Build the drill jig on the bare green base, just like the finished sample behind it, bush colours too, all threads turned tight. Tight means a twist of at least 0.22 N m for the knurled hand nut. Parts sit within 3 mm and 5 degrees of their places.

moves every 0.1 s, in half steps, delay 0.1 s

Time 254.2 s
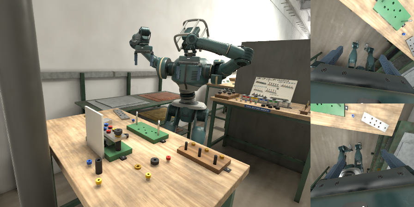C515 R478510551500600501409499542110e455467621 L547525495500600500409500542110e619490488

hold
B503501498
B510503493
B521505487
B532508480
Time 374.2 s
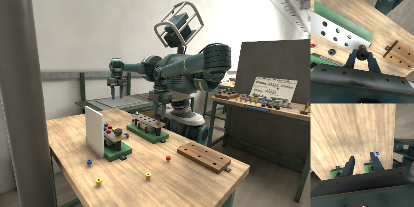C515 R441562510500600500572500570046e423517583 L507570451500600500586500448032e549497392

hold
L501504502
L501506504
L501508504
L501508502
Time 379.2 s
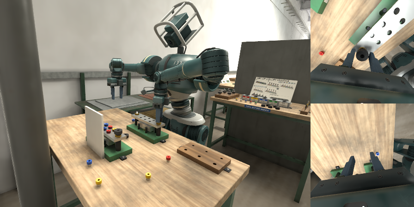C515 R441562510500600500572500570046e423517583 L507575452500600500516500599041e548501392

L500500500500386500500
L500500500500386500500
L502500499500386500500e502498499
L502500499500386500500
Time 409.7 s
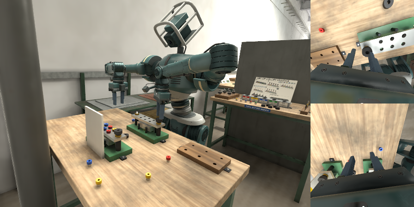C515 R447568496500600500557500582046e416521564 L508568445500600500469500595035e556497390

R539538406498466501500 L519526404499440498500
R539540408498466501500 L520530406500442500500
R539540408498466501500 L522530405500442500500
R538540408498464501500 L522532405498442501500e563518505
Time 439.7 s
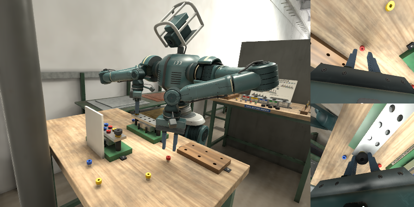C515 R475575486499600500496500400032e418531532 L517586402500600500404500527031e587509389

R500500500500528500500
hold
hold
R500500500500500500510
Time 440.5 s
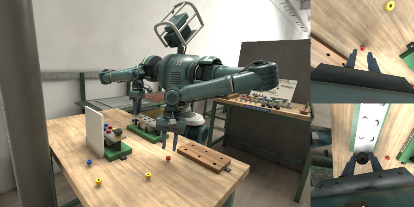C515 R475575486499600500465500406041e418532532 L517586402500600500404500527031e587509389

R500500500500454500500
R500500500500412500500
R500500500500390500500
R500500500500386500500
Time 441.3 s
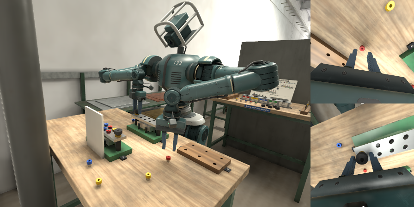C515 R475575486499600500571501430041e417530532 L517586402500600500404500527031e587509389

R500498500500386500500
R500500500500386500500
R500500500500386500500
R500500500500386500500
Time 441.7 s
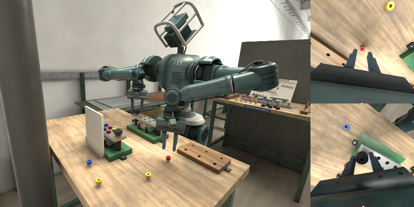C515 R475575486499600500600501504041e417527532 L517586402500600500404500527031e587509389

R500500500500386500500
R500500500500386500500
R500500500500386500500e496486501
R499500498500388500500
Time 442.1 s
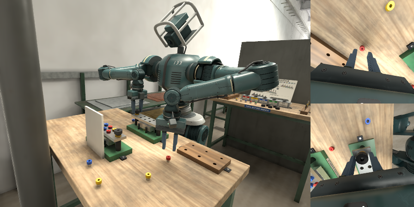C515 R475575486499600500565501576041e417525532 L517586402500600500404500527031e587509389

R500500500500388500500
R500500500502386499500
R500500500502386499500
R499500498500386500500
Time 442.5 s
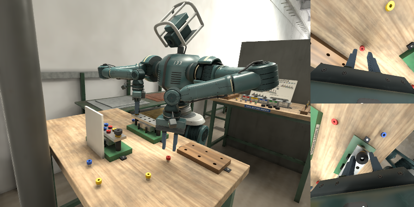C515 R475575486499600500489499599041e416523532 L517586402500600500404500527031e587509389

R500500500499386498500
R500500500500386500500e496484501
R500500500500386500500
R502498499500386500500
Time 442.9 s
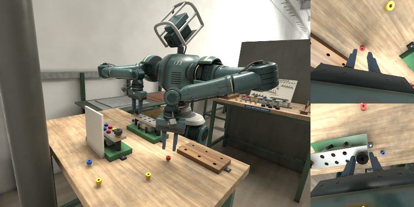C515 R475575486499600500420499559041e416521532 L517586402500600500404500527031e587509389

R500500500500386500500
R500500500500386500500
R500500500500386500500
R500500500500394500500
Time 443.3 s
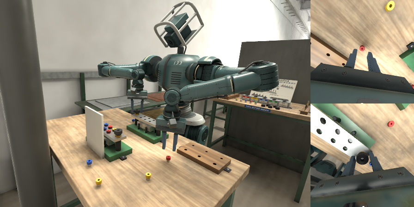C515 R475575486499600500402499481041e416520532 L517586402500600500404500527031e587509389

R500500500500432500500
R500500500500474500500
hold
R500500500500500500460
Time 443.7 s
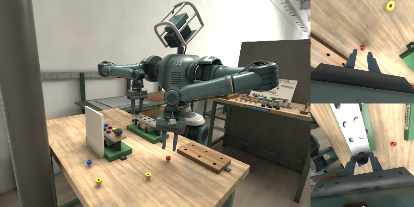C515 R475575486499600500423499436041e416519532 L517586402500600500404500527031e587509389

hold
hold
R500500500
hold
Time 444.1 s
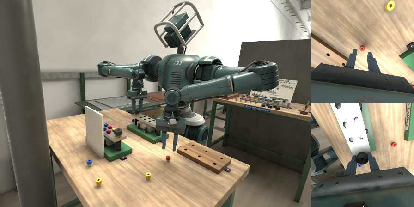C515 R475575486499600500424499436032e416519532 L517586402500600500404500527031e587509389

hold
R500500500500544500500
R500500500500590500500
R500500500500612500500e500502500
R500500500500612500500
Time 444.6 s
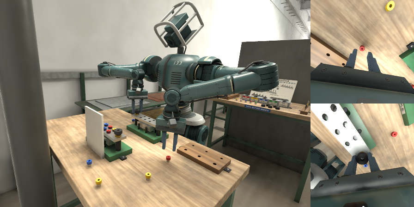C515 R475575486499600500404499471032e416520532 L517586402500600500404500527031e587509389

R500500500500614500500
R500500500500614500500
R500500500500612500500
R500500500500612500500
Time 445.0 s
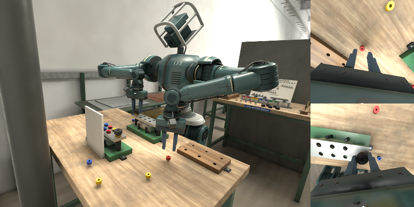C515 R475575486499600500414499550032e416521532 L517586402500600500404500527031e587509389

R502500499500614500500e501502497
R502500499500614500500
R502500499500612500500
R502500499500612500500
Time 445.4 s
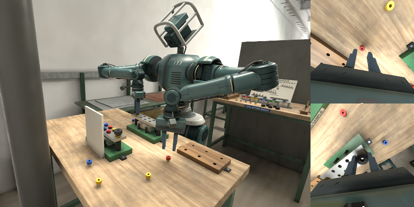C515 R475575486499600500478500597032e416522532 L517586402500600500404500527031e587509389

R502500499500614500500
R502500499500614500500
R502500499500614500500e500506500
R502500499500612500500
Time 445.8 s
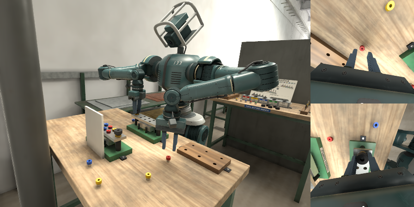C515 R475576486499600500556501583032e416525532 L517586402500600500404500527031e587509389

R502500499500612500500
R502500499500614500500
R502500499500614500500
R501500497500614500500e501502497
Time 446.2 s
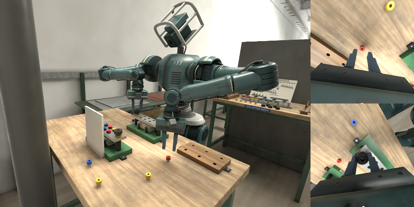C515 R475576486499600500599501517032e417527532 L517586402500600500404500527031e587509389

R501500497500614500500
R500500500500608500500
R501500502500570500500
R503500501500528500500
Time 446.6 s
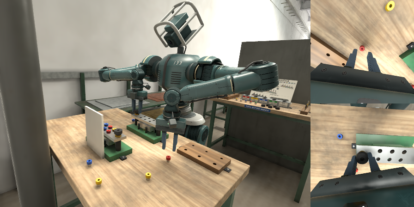C515 R475576486499600500583501445033e417528532 L517586402500600500404500527031e587509389

hold
hold
R503500501500502500510
R501500502500502500508
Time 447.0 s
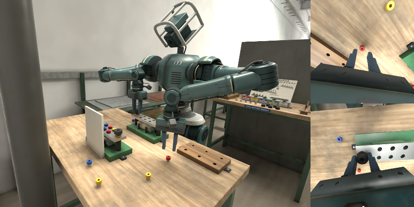C515 R475576486499600500580501440033e417528532 L517586402500600500404500527031e587509389

hold
R500500500
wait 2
L501512502498500501500
L501526504
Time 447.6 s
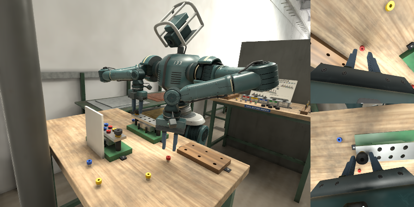C515 R475576486499600500580501440041e417528532 L517586402500600500404500527031e587509389

L501544504
L500554500
L500542500
L500520500
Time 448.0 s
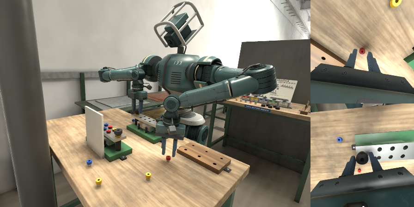C515 R475576486499600500580501440041e417528532 L517595402500600499404500527031e585512388

hold
hold
L500500500500500500469
hold
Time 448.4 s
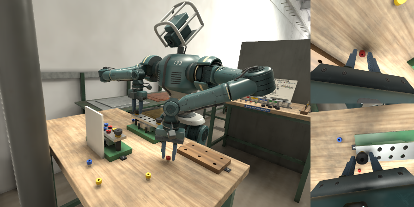C515 R475576486499600500580501440041e417528532 L517597402500600499404500527031e585513388

hold
hold
hold
hold
R501474502505492496500 L496468508
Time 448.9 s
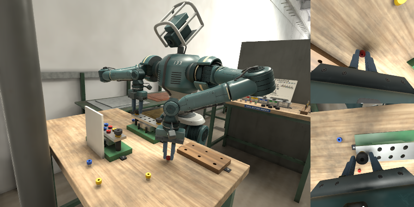C515 R475576486499600500580501440041e417528532 L517597402500600499404500527018e585513388

R499454509511480494500 L490438520
R492460531518462490500 L480426545e487468498
R483486553525448487490 L472432571e458466496
R477512566529442487500e494492532 L464442589e439468494
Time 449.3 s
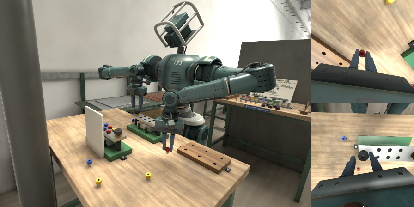C515 R475569489503600507588501452041e416525533 L515587407499600500404499527018e584509388

R477530566531442491500e495490523 L462452596e425472497
R475544568526452495500e493488528 L461460599e416474498
R475550566520464497500e496492537 L461460599e409474507
R479556554510480499500e497508539 L459462599e399472515
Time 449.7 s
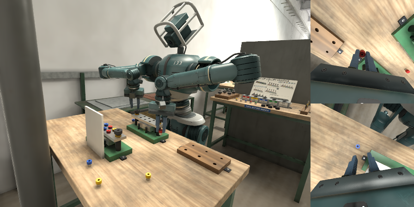C515 R470574502503596529599501490031e415523539 L507576426500600499404500527018e569503388

R486552533 L459462599e398468523
R495538515 L459468599
R499520503 L462478596
R500508500 L471506574
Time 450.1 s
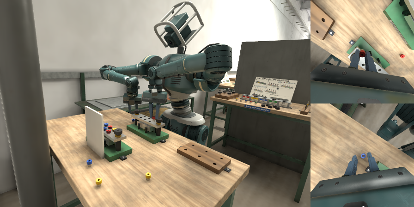C515 R467584510501594534600500499031e415526546 L499569447500600499404500527018e547497393

R500504500 L482530545
L492532520
R501500497 L498520507
L500508500
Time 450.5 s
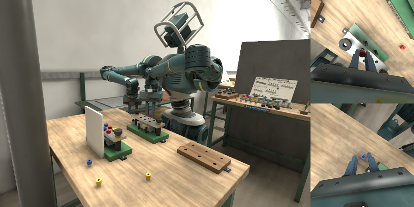C515 R467586510501594534600500498031e415526546 L495572458500600499404500527018e534499398

L500504500
L499502498
hold
hold
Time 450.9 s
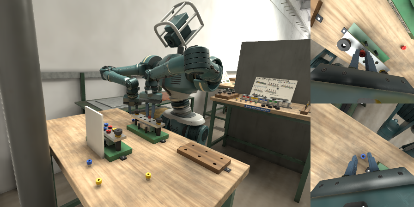C515 R467586510501594534600500498031e415526546 L495573459500600499404500527018e534499398

L500500500
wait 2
L501502502
L499504504
L501506504
L501506502
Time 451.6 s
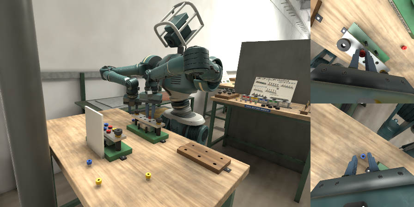C515 R467586510501594534600500498031e415526546 L495574459500600499404500527018e534500398

L500508500
L500512500
L500518500
L500520500
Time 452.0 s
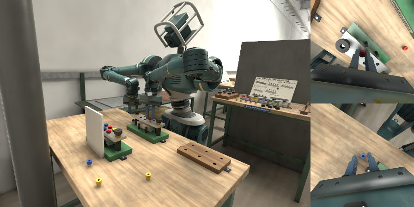C515 R467586510501594534600500498031e415526546 L495576459500600499404500527018e533501398

L500514500
hold
hold
L500502500500500500510
L500502500500500500508
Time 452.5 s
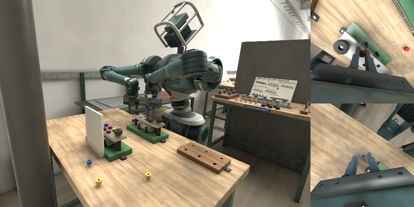C515 R467586510501594534600500498031e415526546 L495578459500600499404500527018e533502398

hold
hold
L500500500
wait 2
R499512503503500501500
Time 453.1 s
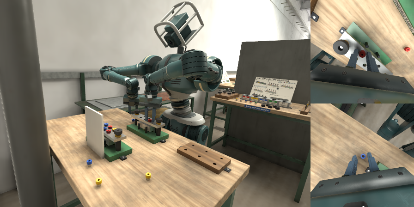C515 R467586510501594534600500498031e415526546 L495579459500600499404500527026e532503398

R499526504
R499544503
R501552502
R500540500
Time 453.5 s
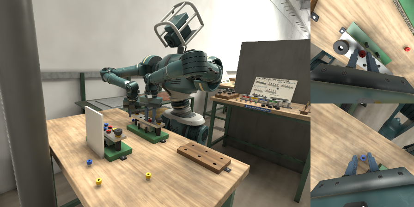C515 R467592511500594535600501498031e416529546 L495579459500600499404500527026e532503398

R500520500
R500506500
hold
R500500500
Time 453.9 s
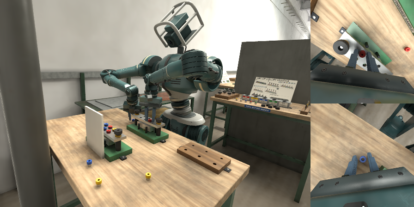C515 R467596511500594535600500498031e416532546 L495579459500600499404500527026e532503398

R500500500501500502469
hold
hold
hold
hold
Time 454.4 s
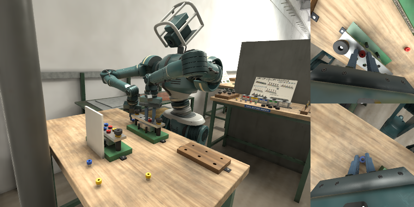C515 R467596511499594535600501498018e416532545 L495579459500600499404500527026e532503398

hold
L500486500
L497474492500500500505
L490472461498500501500
R500496500 L481478428496500501500e546482481
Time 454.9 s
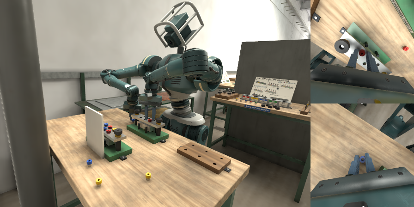C515 R467596511499594535600501498018e416532545 L495576459500600499404500527027e533501398

R499472498 L475488407496500501500e552488479
R501444497 L472498397496500501500
R506422492499500498500 L473504393494500502500
R511410483 L473506393494500502500
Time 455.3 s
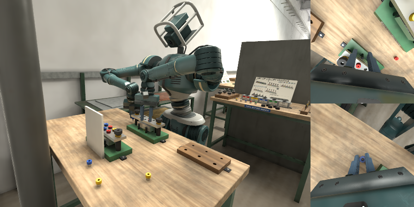C515 R467591510499594535600501498018e416529545 L490573441499600497404500527031e544499394

R521410469 L471506394494500500500
R531420455e504442427 L471506394494500500500
R539434442e511434411 L473504395494500502500
R546444431e522446405 L473504395494500502500e511504496
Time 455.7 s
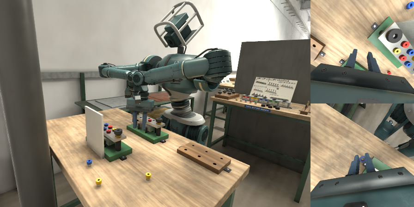C515 R471573505500594534600501499018e415520536 L484574419498600493404500527031e550502391

R552456424 L471504394494500502500
R552468424499500498500 L469506394494500502500
R551494427 L468506397494500502500
R544520433 L464508398494500502500
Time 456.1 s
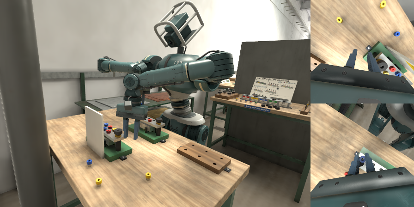C515 R481563489500594535600501499018e421511516 L478575396497599490404500527031e551503390

R530542458 L455508402494500502500
R510550481 L448512406494500502500
R501538497 L440516415494500502500
R500520500 L438520422494500502500
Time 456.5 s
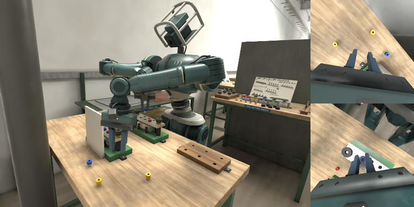C515 R487570480500594535600500499018e427515506 L469577375496599487404500527031e543508392

R500510500 L450530441494500502500
L466540465494500502500
L482534485
R500500500 L492520496
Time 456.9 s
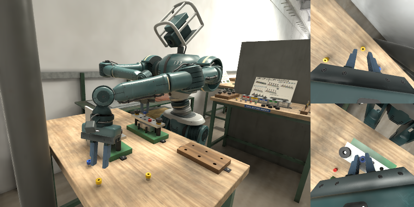C515 R487573480500594535600500499018e426517506 L459583363496599484404500527031e530515399

L498508501
L498506501
hold
hold
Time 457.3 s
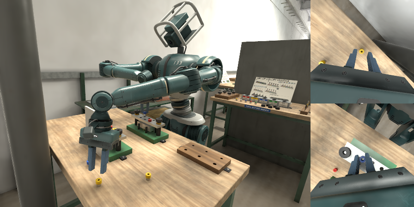C515 R487573480500594535600500499018e426517506 L458586362495598483404500527031e528517400

hold
R501502502
R499504504
R499506504
R501506502
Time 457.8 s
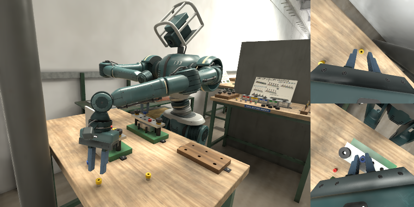C515 R487573480500594535600500499018e426517506 L458586362495598483404500527031e528517400

R500508500
R500512500
R500518500
R500520500
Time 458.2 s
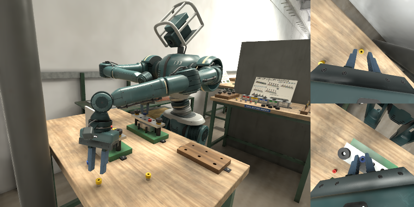C515 R487575480500594535600500499018e426518506 L458586362495598483404500527031e528517400

R500514500
hold
hold
R500504500500500500510
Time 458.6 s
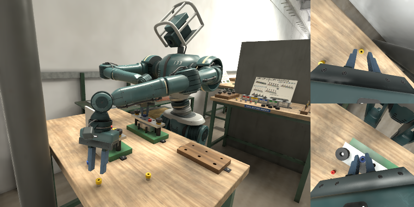C515 R487577480500594535600500499018e426520506 L458586362495598483404500527031e528517400

R500504500500500500508
hold
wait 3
L501512504
L503526508
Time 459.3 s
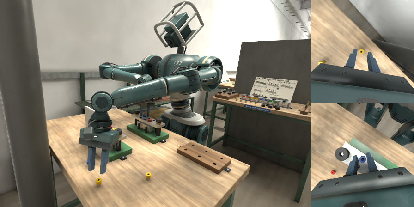C515 R487578480500594535600500499026e427520506 L458586362495598483404500527031e528517400

L502544506
L499550503
L498540501
L500520500
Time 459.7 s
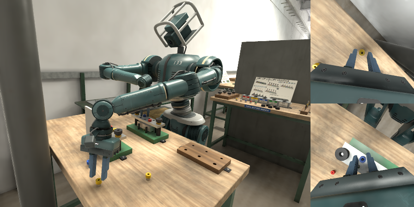C515 R487578480500594535600500499026e427520506 L458594363495598483404500527031e528521401

L502506499
hold
hold
L500500500500500500469
